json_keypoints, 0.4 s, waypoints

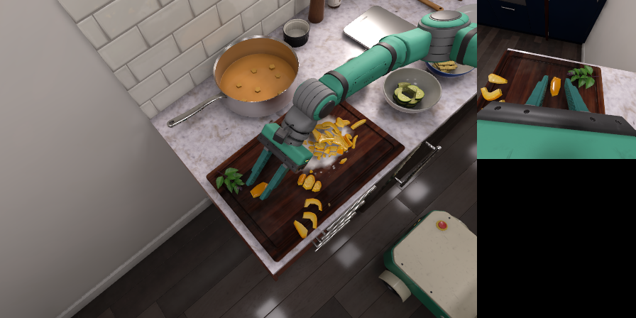R 511 524 40, -3 70 -71, 100 5 0, 43. Camera 262 646 784, 42 -16 -89, -62 -77 -15
{"arm": {"points": [514.8, 440.2, 126.0, 479.3, 522.8, 40.4, 542.7, 525.7, 40.4]}}

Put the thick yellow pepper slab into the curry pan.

{"arm": {"points": [514.7, 440.5, 126.3, 482.3, 523.2, 40.7, 539.7, 525.8, 40.7]}}
